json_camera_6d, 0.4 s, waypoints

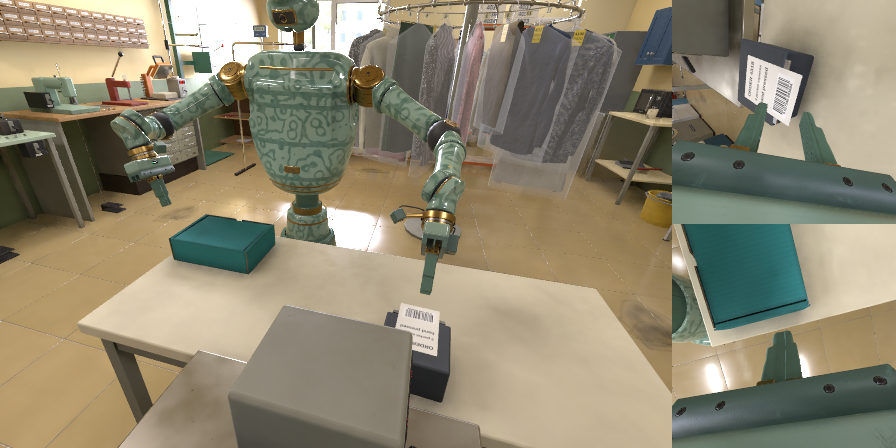R -477 -62 886, 30 93 23, -30 32 -90, 0. L 180 126 631, -24 94 -24, 23 29 93, 40. Base. Camera 1328, 2 -89 -45
{"right": {"position": [-0.477, -0.062, 0.886], "rotation": [0.904, -0.204, -0.375, -0.301, 0.318, -0.899], "gripper": 0.000}, "left": {"position": [0.180, 0.126, 0.631], "rotation": [-0.943, -0.165, 0.290, 0.234, 0.292, 0.927], "gripper": 0.040}, "base": [0.000, 0.000, 0.000]}

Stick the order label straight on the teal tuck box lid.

{"right": {"position": [-0.477, -0.062, 0.886], "rotation": [0.904, -0.203, -0.377, -0.302, 0.321, -0.897], "gripper": 0.000}, "left": {"position": [0.172, 0.162, 0.622], "rotation": [-0.943, -0.164, 0.291, 0.235, 0.293, 0.927], "gripper": 0.040}, "base": [0.000, 0.000, 0.000]}
